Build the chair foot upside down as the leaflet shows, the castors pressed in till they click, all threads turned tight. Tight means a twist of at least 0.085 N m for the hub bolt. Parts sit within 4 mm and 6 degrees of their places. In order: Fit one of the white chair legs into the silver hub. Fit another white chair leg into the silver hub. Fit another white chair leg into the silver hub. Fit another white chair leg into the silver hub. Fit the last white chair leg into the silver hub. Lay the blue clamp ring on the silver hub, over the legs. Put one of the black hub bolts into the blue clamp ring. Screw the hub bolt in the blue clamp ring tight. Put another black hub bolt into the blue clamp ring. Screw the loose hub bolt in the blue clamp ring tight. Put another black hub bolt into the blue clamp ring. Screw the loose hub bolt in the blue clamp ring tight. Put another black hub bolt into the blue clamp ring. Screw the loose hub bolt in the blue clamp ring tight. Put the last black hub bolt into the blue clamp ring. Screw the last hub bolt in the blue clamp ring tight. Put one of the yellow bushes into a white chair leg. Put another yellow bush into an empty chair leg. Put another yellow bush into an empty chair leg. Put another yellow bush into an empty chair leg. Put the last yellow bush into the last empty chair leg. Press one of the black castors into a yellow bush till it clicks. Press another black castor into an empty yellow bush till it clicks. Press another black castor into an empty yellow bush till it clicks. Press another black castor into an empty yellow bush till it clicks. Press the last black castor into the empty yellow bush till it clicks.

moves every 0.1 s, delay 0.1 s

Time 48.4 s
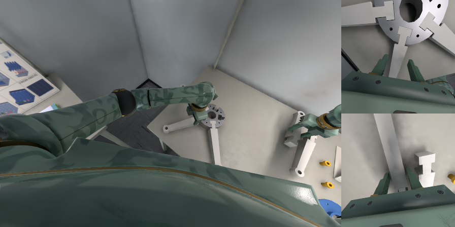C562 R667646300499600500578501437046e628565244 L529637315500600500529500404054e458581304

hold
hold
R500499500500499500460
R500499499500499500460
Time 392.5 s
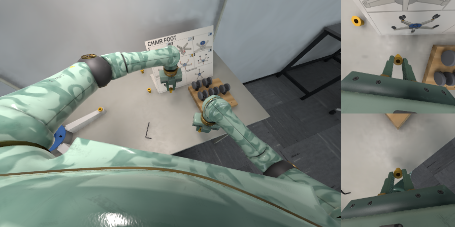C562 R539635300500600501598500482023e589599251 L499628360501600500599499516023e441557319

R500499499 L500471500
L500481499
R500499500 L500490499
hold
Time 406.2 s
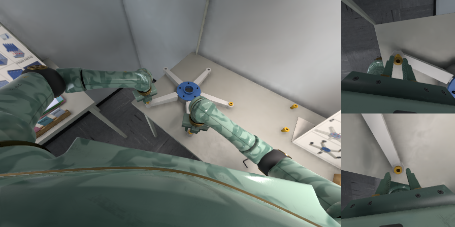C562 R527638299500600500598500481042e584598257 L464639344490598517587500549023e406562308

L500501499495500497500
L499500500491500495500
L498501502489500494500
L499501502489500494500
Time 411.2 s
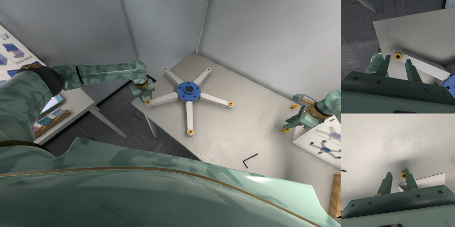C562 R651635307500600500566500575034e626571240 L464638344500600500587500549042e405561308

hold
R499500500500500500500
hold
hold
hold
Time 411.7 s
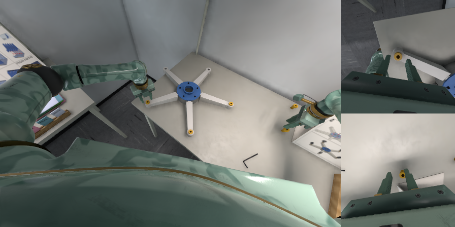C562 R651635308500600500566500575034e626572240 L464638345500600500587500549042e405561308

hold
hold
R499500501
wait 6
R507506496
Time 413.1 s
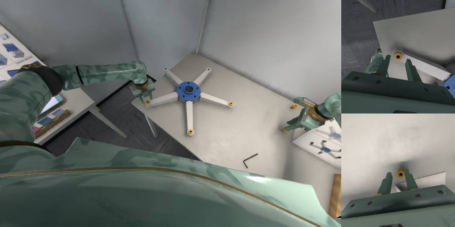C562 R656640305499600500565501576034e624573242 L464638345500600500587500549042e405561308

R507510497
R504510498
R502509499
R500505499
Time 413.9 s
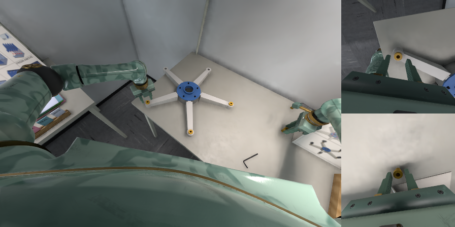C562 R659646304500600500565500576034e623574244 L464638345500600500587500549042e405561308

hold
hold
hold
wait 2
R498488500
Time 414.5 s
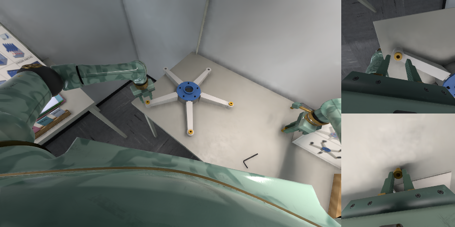C562 R659646304500600500565500576023e623574244 L464638345500600500587500549042e405561308

R495477502500499500500
R488472508500497500500
R479474515500495500500
R470478521500492500500
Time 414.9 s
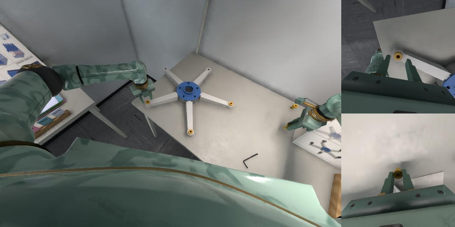C562 R655637307500600500563500578023e625572242 L464638345500600500587500549042e405561308

R465480524500491501500
R469485521500492501500
R478491515500494501500
R488496507
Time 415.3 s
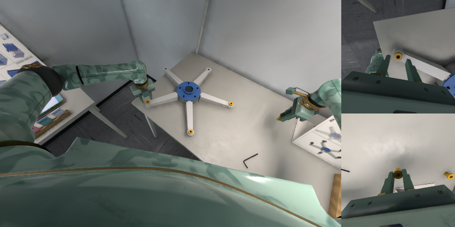C562 R643630315500600500554500584023e624572245 L464638345500600500587500549042e405561308

hold
hold
hold
R500500500 B501500502
B503501506
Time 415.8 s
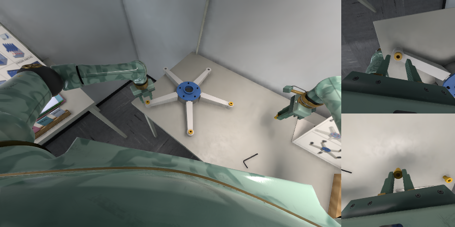C562 R641629316500600500552500585023e623572247 L464638345500600500587500549042e405561308

B507502512
B511503518
B514503524
B517504530
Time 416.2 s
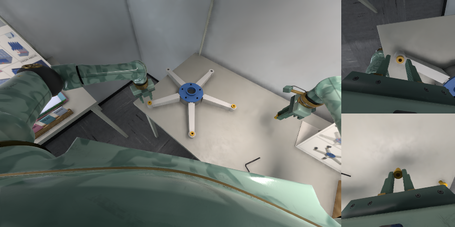C562 R641630317500600500552500585023e623572249 L464638345500600500587500549042e404561308

B520505535
B523506540
B525507544
B526507546
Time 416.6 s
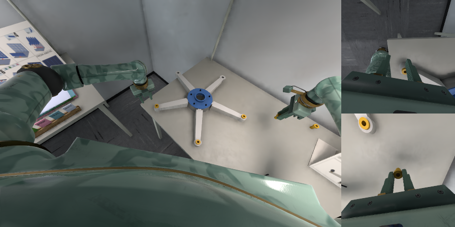C562 R641630317500600500552500585023e623572250 L464638345500600500587500549042e404561308

B527507548
B528507549
B528508549
B528508549
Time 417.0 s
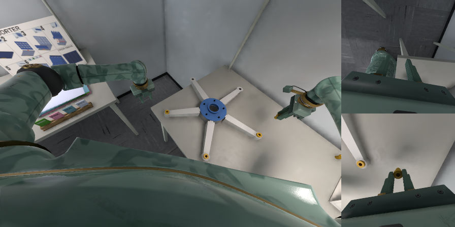C562 R641630317500600500552500585023e623572246 L464638345500600500587500549042e405561308

B527507548
B526506546
B524506541
B521506536
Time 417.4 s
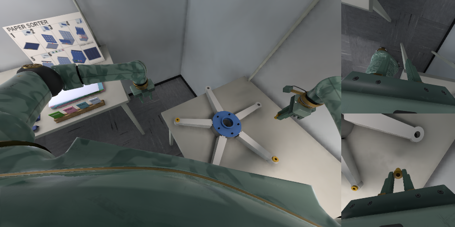C562 R641630317500600500552500585023e623572249 L464638344500600500587500549042e404561308

B519505533
B516504528
B512503521
B509502515
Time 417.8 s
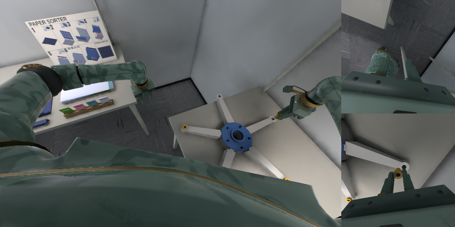C562 R641630316500600500552500585023e624572246 L464638344500600500587500549042e405561308

B505501509
hold
hold
hold
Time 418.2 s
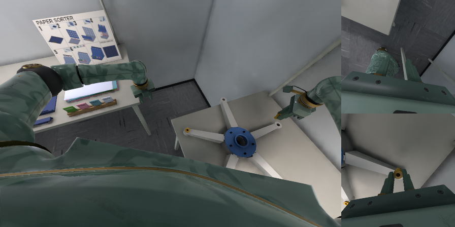C562 R641630317500600500552500585023e623572246 L464638344500600500587500549042e405561308

hold
hold
R501505499
R501511498
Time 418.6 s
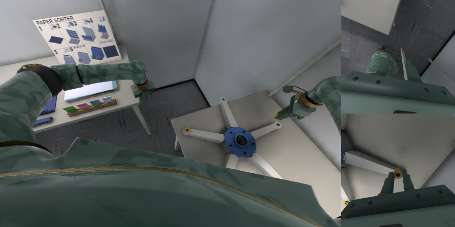C562 R641630317500600500552500585023e623572246 L464638344500600500587500549042e405561308

R501513498
R501510499
R501505500
R501501500500500499500
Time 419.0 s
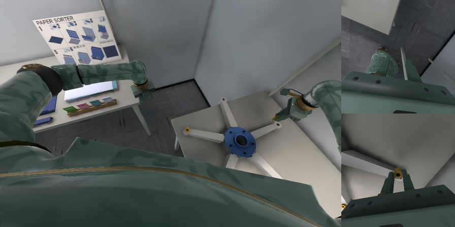C562 R641634316499600500552500585023e622574246 L464638345500600500587500549042e405561308

R500499500
hold
hold
hold
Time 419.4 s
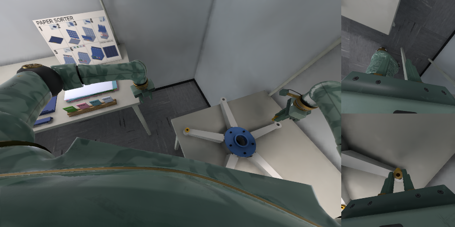C562 R641635316500600500552500585023e622574247 L464638345500600500587500549042e405561308

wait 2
R508501494497500495500
R515502488494500490500
R516503488493500490500
R512503491495500492500
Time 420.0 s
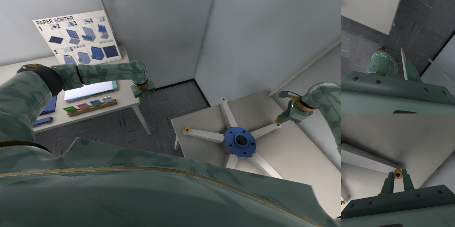C562 R646636313510599494552500585023e622573247 L464638345500600500587500549042e405561308

R508504493496500494500
R505504495
R503502498499500499500
hold
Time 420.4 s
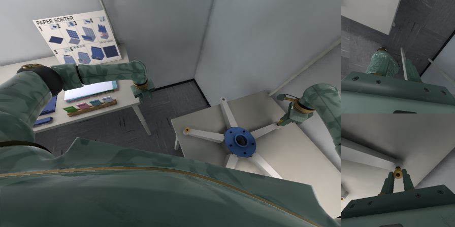C562 R649637311515598490552500585023e622574247 L464638345500600500587500549042e405561308

hold
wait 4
R499502499
R498504499500500499500
R498504500
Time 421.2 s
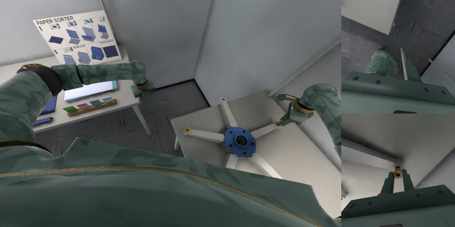C562 R648638311516598490552501585023e622574247 L464638345500600500587500549042e405561308

R498502501
R498501501
R498501501501500501500
R499501500503500505500
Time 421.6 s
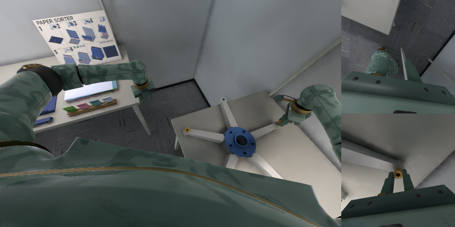C562 R648639311517598490552500585023e621574247 L464638345500600500587500549042e405561308

R500501499506500509500
R502501498507500511500
R503501497507500511500
R502500498504500507500
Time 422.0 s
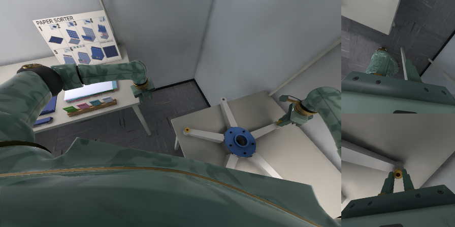C562 R648639311504600498552500585022e623574244 L464638345500600500587500549042e405561308

R501501498
hold
hold
hold
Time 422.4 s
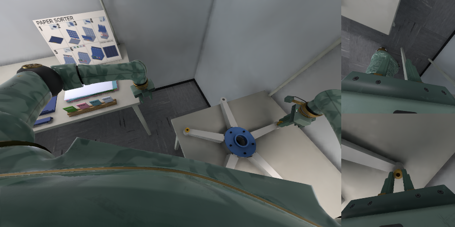C562 R649640311500600500552500585022e623574243 L464638344500600500587500549042e405561308

R500505499
R500511499
R500511499
R500508499
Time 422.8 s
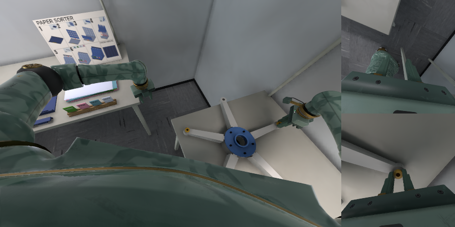C562 R649643311500600500552500585022e622575244 L464638344500600500587500549042e405561308

hold
hold
hold
R500501499
R500500499500500500520
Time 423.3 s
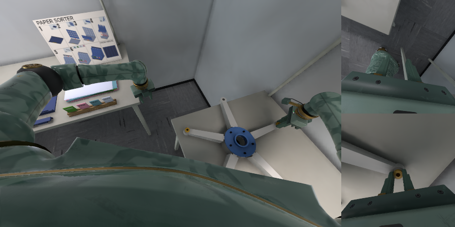C562 R649643311500600500552500585022e622575245 L464638345500600500587500549042e405561308

hold
hold
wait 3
R500493500
R500487500500500500497
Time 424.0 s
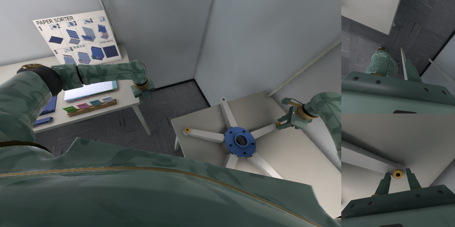C562 R649643311500600500552500585042e622575244 L464638345500600500587500549042e405561308

R500484500
R499487499
R500492499
hold
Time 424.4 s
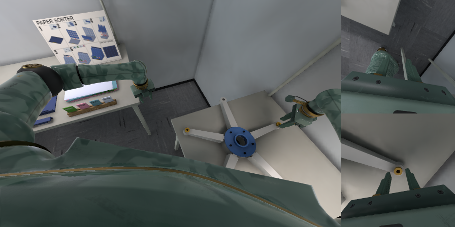C562 R649638310500600500552500585039e624573243 L464638345500600500587500549042e405561308

hold
hold
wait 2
B498499499
B493495493
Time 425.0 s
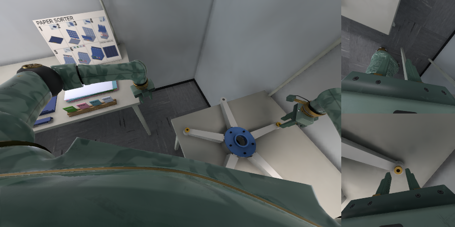C562 R649638310500600500552500585039e624573243 L464638344500600500587500549042e405561308

B485489486
B477483479
B471479473
B465476467
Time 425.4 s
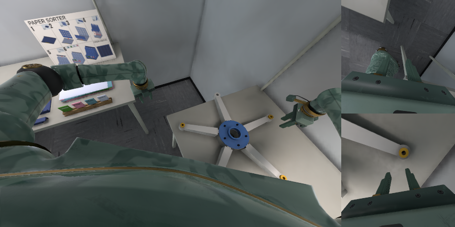C562 R649638310500600500552500585039e624573243 L464638345500600500587500549042e405561308

B461473463
B459472462
B459472462
B460472464
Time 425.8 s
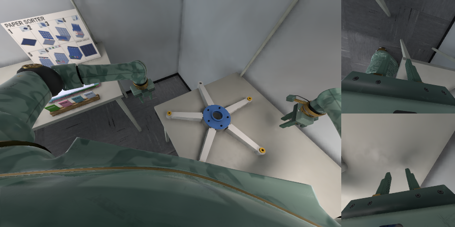C562 R649638311500600500552500585039e624573243 L464638345500600500587500549042e405561308

B464474467
B469478471
B476483477
B483488484
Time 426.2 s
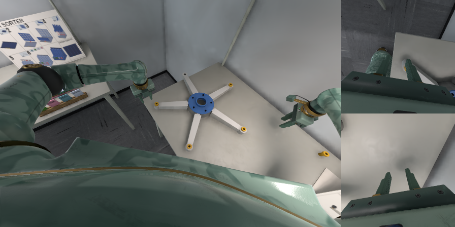C562 R649638311500600500552500585039e624573243 L463638345500600500587500549042e405561309

B491494492
hold
hold
hold
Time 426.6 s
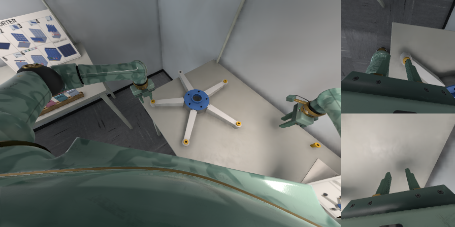C562 R649638311500600500552500585039e624573243 L464638345500600500587500549042e405561308

hold
R511499490499496496500
R523498479498492492500
R537496467497488488500
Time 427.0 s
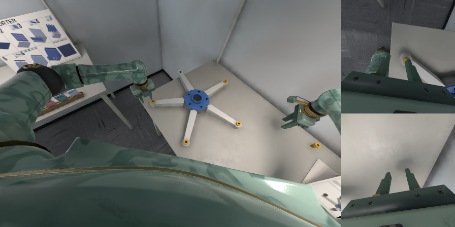C562 R652637308504600499549499587039e625573242 L464638344500600500587500549042e405561308

R545495459495485485500
R549494456493483483500
R547494459493484484500
R537495468494488487500
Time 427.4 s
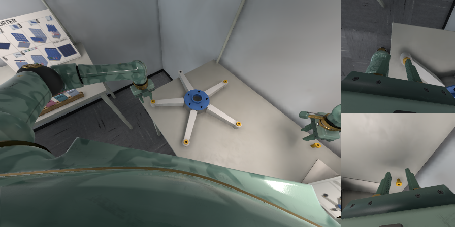C562 R673635290529596495526498597039e631565228 L464638345500600500587500549042e405561308

R525496477496492491500
R512498488497496496500
R504499496
hold
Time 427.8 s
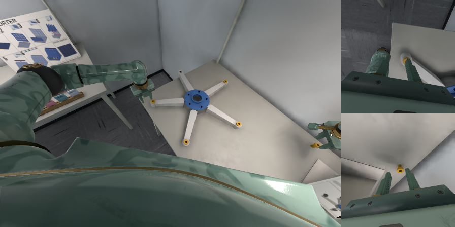C562 R680634284536593493518500598039e633562224 L464638345500600500587500549042e405561308

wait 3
R500500499
R500500498
hold
hold
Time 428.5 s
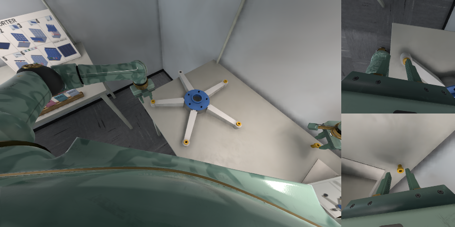C562 R680634284536593493518500598039e633562224 L464638345500600500587500549042e405561308

hold
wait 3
R508506500500499499500
R515512500
R518515499
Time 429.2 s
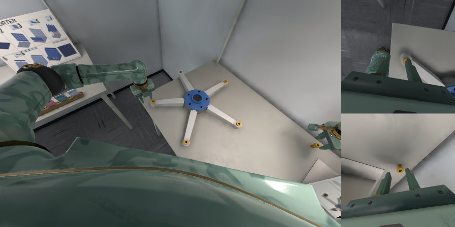C562 R683637284537593493518500598039e632564226 L464638345500600500587500549042e405561308

R517515499
R513513499
R508510499501499499500
R504509500
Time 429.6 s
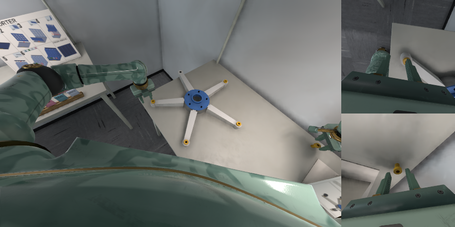C562 R688642283537593493518500598039e630567230 L464638345500600500587500549042e405561308

R501510500
R500506500
hold
hold
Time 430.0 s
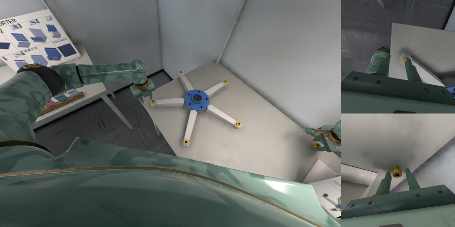C562 R689645284537593494517499599039e629569231 L464638345500600500587500549042e405561308

hold
R500500499500500500461
hold
hold
hold
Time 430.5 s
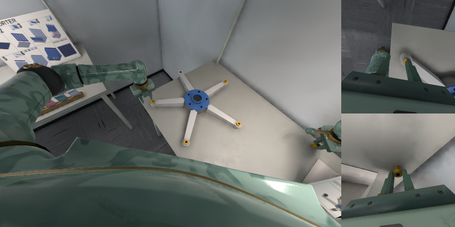C562 R689645283537593494517499599023e629569231 L464638345500600500587500549042e405561308

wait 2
R500490500
R500479500
R500470500
R500468499
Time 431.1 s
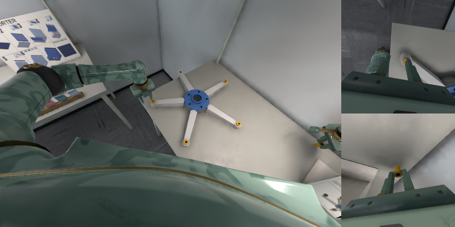C562 R689638283538592494517499599023e631565228 L464638345500600500587500549042e405561308

R500471499
R500480499
R500489500
hold
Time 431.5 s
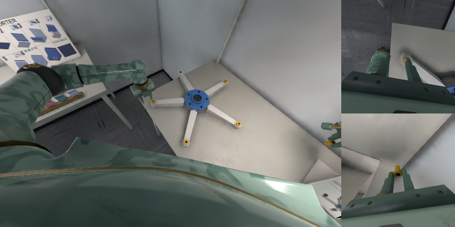C562 R689629283538592494517499599023e633561226 L464638345500600500587500549042e405561308

hold
hold
B500501502
B503505510
B506511522
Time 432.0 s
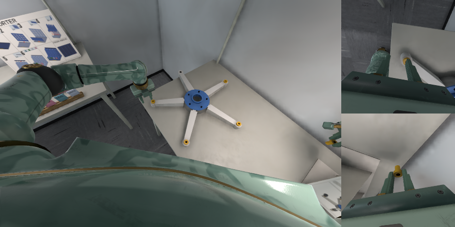C562 R689629283537593494517499599023e633560226 L464638345500600500587500549042e405561308

B509517534
B512523544
B515528554
B517533563
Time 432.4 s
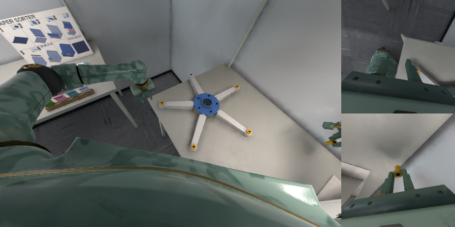C562 R689629284537593494517499599023e631560230 L463638345500600500587500549042e402561307

B518537571
B519539576
B520541579
B521543582
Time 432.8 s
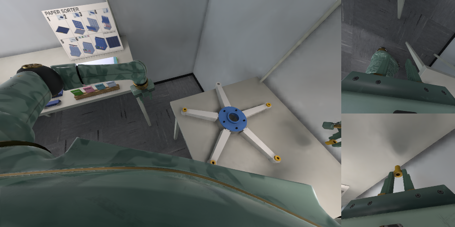C562 R689629283537593494517500599023e633560226 L464638344500600500587500549042e405561308

B521542581
B521542580
B519539575
B518536570
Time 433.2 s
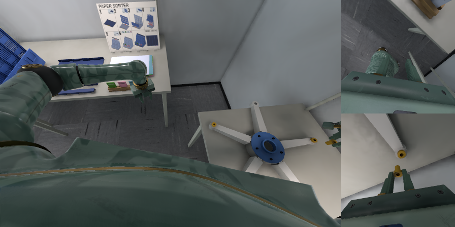C562 R689629283537592494517500599023e631560230 L464638344500600500587500549042e401561306

B517533564
B515529554
B512523545
B509518535
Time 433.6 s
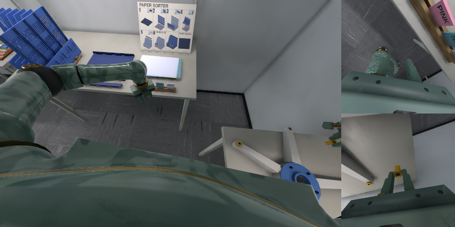C562 R689629283538592494517500599023e632560228 L464638344500600500587500549042e403561307

B506512522
B504506511
hold
hold
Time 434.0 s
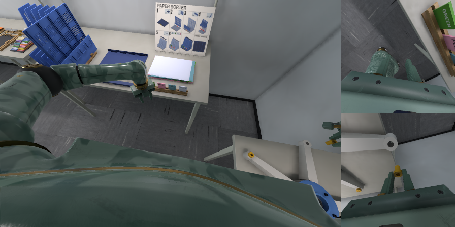C562 R689629283538592494517500599023e634560226 L464638344501600500587500549042e406561308

hold
hold
R499499500
hold
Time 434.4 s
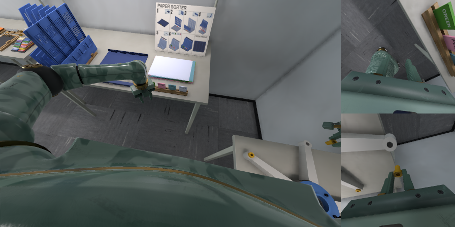C562 R689629283538593494517499599023e633560226 L464638345500600500587500549042e405561308

hold
hold
hold
R487502500500496500500
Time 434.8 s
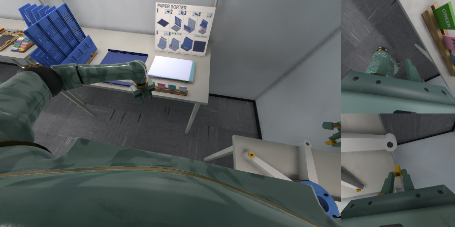C562 R689629283538593494517499599023e633560226 L464638345500600500587500549042e405561308

R473506500500492500500
R460509499500487501500
R454510500500485501500
R458509500500487501500
